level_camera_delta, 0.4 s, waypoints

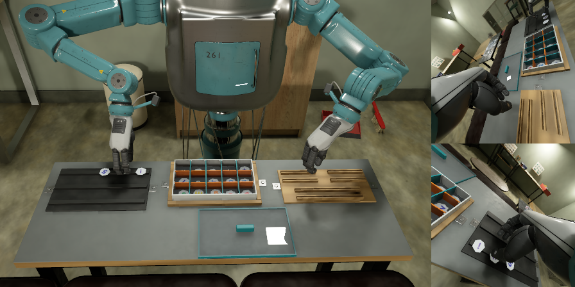R -233 733 751, 0 100 -2, -11 -2 -99, 33, tips 15 23 125, 24 70 125, 6 71 125. L 257 666 689, -1 100 0, 75 0 67, 12, tips 13 -33 124, 21 -61 125, 4 -61 125. Base. Camera 784, 1 66 75, 100 -1 0

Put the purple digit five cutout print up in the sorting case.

R429514511501518500501t500500500i500500500m500500500 L500500500500501500501t500500500i500500500m500500500 B500500500
